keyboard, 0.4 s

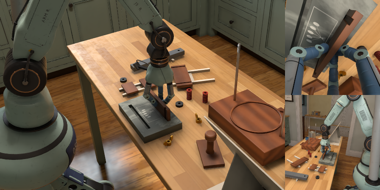R 1 719 980, -4 100 -1, 90 5 43, 6, tips 0 -16 145, 5 6 143, -6 6 143. Base. Camera 779, -5 57 82, 100 8 0

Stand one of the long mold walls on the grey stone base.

> r2 z9 thumb 0 -14 5 index 11 9 6 middle -13 9 6
